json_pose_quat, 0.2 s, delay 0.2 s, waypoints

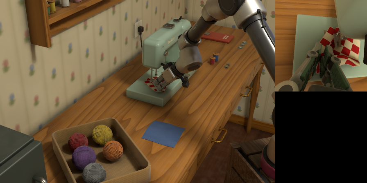R 455 -768 836, 33 -60 -73, -88 -48 0, 9. Camera 995 695 1678, -25 -83 -49, -96 29 0
{"arm": {"position": [0.455, -0.768, 0.836], "rotation": [0.187, 0.801, -0.473, 0.315], "gripper": 0.009}}

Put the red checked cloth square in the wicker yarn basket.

{"arm": {"position": [0.456, -0.767, 0.833], "rotation": [0.186, 0.802, -0.475, 0.312], "gripper": 0.005}}
